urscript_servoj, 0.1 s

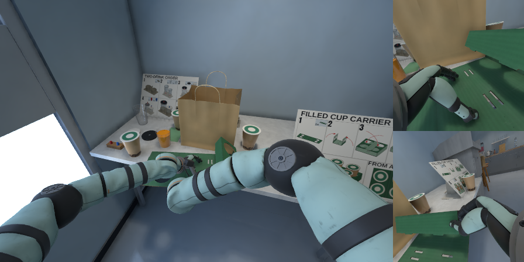R joints 112 8 -120 77 109 -124 -98, 591 -50 94, 87 -14 -47, -16 -99 0, 0, tips 16 32 103, 17 42 104, 4 38 103. L joints 74 37 -72 69 58 -29 82, 677 36 15, 6 -56 -82, -100 1 -8, 81, tips 15 8 102, 18 -88 104, 3 -89 105. Torso joints 175. Base. Head 4 22. Camera 199 8 549, 82 6 -56, 7 -100 -1
servoj([1.9633, 0.1466, -2.0892, 1.3476, 1.9107, -2.1635, -1.7146]) # right
rq_move(255) # right
set_thumb([0.016, 0.032, 0.103]) # right
set_index([0.017, 0.042, 0.104]) # right
set_middle([0.004, 0.038, 0.103]) # right
servoj([1.2983, 0.6449, -1.2615, 1.2068, 1.0060, -0.5088, 1.4393]) # left
rq_move(0) # left
set_thumb([0.015, 0.008, 0.102]) # left
set_index([0.018, -0.088, 0.104]) # left
set_middle([0.003, -0.089, 0.105]) # left
set_torso([0.175])
set_base([0.000, 0.000, 0.0000])
set_head([0.0697, 0.3842])

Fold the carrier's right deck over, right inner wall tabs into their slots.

servoj([1.8962, 0.0233, -2.1924, 1.2112, 1.9594, -2.3316, -1.7829]) # right
set_thumb([0.015, 0.061, 0.087]) # right
set_index([0.015, 0.020, 0.091]) # right
set_middle([0.004, 0.031, 0.098]) # right
servoj([1.2912, 0.6364, -1.2620, 1.1914, 0.9920, -0.5003, 1.4365]) # left
rq_move(34) # left
set_thumb([0.007, 0.004, 0.102]) # left
set_middle([0.001, -0.084, 0.105]) # left
set_torso([0.174])
set_base([0.000, 0.000, 0.0001])
set_head([0.0668, 0.3842])
